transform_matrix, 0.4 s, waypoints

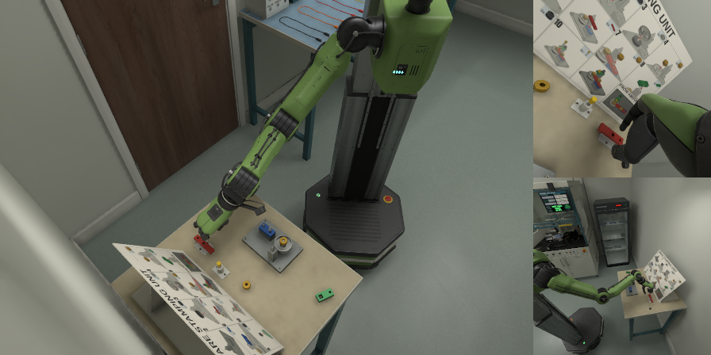R 570 -548 88, -20 -19 -96, 72 -70 -1, 16, tips 15 25 124, 15 69 125, 6 44 74, -10 40 66. Camera 1114 -319 1075, -61 -7 -79, -9 100 -2
matrix: 0.667 0.719 -0.197 0.570 0.694 -0.695 -0.187 -0.548 -0.271 -0.012 -0.962 0.088; gripper: 0.016; thumb: 0.015 0.025 0.124; index: 0.015 0.069 0.125; middle: 0.006 0.044 0.074; ring: -0.010 0.040 0.066

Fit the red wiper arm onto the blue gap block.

matrix: 0.616 0.764 -0.190 0.579 0.730 -0.645 -0.228 -0.582 -0.296 0.002 -0.955 0.056
